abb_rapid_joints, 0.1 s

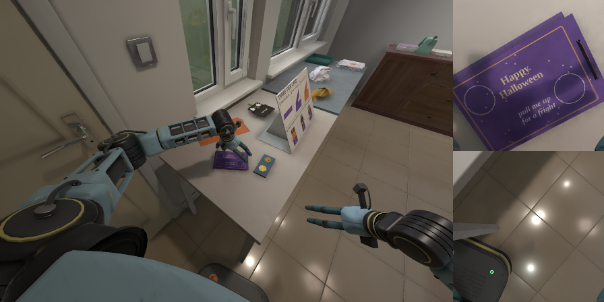R joints 23 68 -38 137 51 -70 123, 428 -199 91, 45 21 -87, 43 -90 0, 112, tips 19 -79 123, 19 78 123, -19 79 124, -19 -78 123. L joints 59 45 -66 93 -122 75 -55, 575 206 54, 34 -6 -94, -17 -99 1, 112, tips 19 79 123, 19 -78 123, -19 -79 123, -19 79 123. Torso joints 652. Base. Head 25 47. Camera 126 33 572, 62 28 -73, 42 -91 0
T_ROB_R: MoveAbsJ [23.5,68.5,-37.8,136.7,51.2,-70.4,123.3], vmax, fine, tool0;
T_ROB_R: g_MoveTo 111.7;
T_ROB_R: Set_thumb [18.6,-79.0,123.2];
T_ROB_R: Set_index [18.6,78.4,123.2];
T_ROB_R: Set_middle [-18.6,78.5,123.7];
T_ROB_R: Set_ring [-18.6,-78.4,123.2];
T_ROB_L: MoveAbsJ [59.5,44.6,-66.4,92.8,-122.3,75.0,-54.8], vmax, fine, tool0;
T_ROB_L: g_MoveTo 111.7;
T_ROB_L: Set_thumb [18.6,78.7,123.5];
T_ROB_L: Set_index [18.6,-78.1,123.4];
T_ROB_L: Set_middle [-18.6,-78.8,123.1];
T_ROB_L: Set_ring [-18.6,78.6,123.4];
Set_torso [651.9];
Set_base [0.0,0.0,0.0];
Set_head [24.7,47.1];

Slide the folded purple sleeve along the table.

T_ROB_R: Set_thumb [18.6,-79.8,123.0];
T_ROB_R: Set_index [18.6,78.8,122.8];
T_ROB_R: Set_middle [-18.6,78.8,123.6];
T_ROB_R: Set_ring [-18.6,-78.7,122.8];
T_ROB_L: MoveAbsJ [57.7,44.2,-67.4,91.4,-123.6,72.5,-54.9], vmax, fine, tool0;
T_ROB_L: Set_thumb [18.6,79.0,123.5];
T_ROB_L: Set_index [18.6,-78.4,123.2];
T_ROB_L: Set_middle [-18.6,-79.0,123.2];
T_ROB_L: Set_ring [-18.6,79.0,123.3];
Set_base [0.1,0.0,0.0];
